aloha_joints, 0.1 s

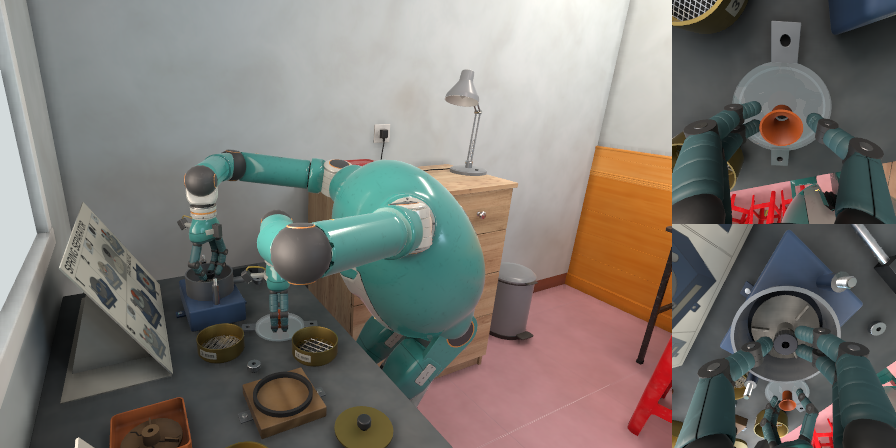R joints 121 44 -73 95 98 -93 -151, 499 -18 885, 0 0 -100, -66 -75 0, 24, tips 0 -21 145, 12 20 147, -12 21 146. L joints 116 64 -84 138 -89 79 -2, 347 116 807, -1 0 -100, -19 -98 0, 50, tips 0 34 145, 12 -33 146, -12 -33 147. Torso joints 355. Base. Camera 500 985 1348, -30 -90 -33, -95 31 2
[2.026, 1.125, -1.465, 2.400, -1.560, 1.382, -0.039, 0.39, 0.000, 0.034, 0.145, 0.012, -0.033, 0.146, -0.012, -0.033, 0.147, 2.103, 0.772, -1.267, 1.654, 1.702, -1.629, -2.637, 0.19, 0.000, -0.021, 0.145, 0.012, 0.020, 0.147, -0.012, 0.021, 0.146, 0.355, 0.000, 0.000, 0.000]

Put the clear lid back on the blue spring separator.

[2.026, 1.125, -1.465, 2.400, -1.560, 1.382, -0.039, 0.40, 0.000, 0.034, 0.145, 0.012, -0.033, 0.146, -0.012, -0.033, 0.147, 2.110, 0.774, -1.278, 1.653, 1.708, -1.621, -2.522, 0.13, 0.000, -0.015, 0.144, 0.012, 0.015, 0.146, -0.012, 0.015, 0.145, 0.355, 0.000, 0.000, 0.000]
